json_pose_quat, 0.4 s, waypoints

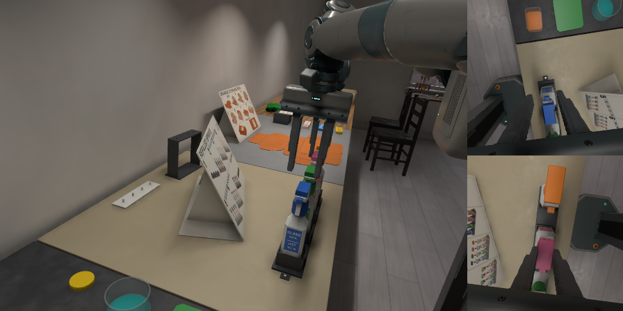R 438 29 236, 0 0 -100, -100 2 0, 28. L 439 357 311, 0 0 -100, 100 0 0, 45. Base. Camera 376 998 563, 31 -88 -36, -93 -36 9
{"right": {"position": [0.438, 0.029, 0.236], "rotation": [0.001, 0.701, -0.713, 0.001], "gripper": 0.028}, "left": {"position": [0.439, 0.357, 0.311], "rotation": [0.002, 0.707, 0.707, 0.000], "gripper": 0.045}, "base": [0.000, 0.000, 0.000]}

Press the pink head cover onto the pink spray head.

{"right": {"position": [0.439, 0.029, 0.227], "gripper": 0.018}, "left": {"position": [0.440, 0.357, 0.311], "rotation": [0.002, 0.707, 0.707, -0.001]}, "base": [0.001, 0.000, 0.000]}
